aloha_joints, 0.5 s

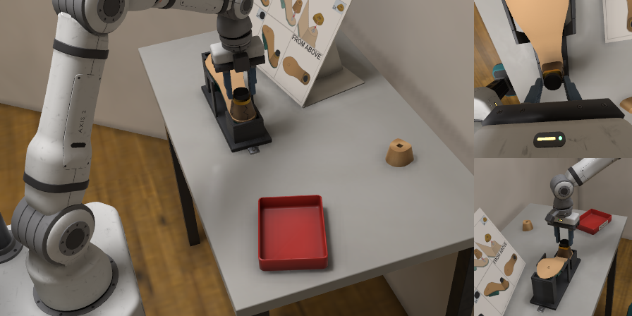R joints -34 24 96 0 60 128, 506 296 129, 0 0 -100, 100 -8 0, 43. Torso joints 407. Camera 196 -874 957, 18 74 -65, 95 -30 -9
[-0.585, 0.420, 1.682, 0.004, 1.042, 2.237, 0.39, 0.407]

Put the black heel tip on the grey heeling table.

[-0.585, 0.422, 1.682, 0.005, 1.041, 2.512, 0.02, 0.407]
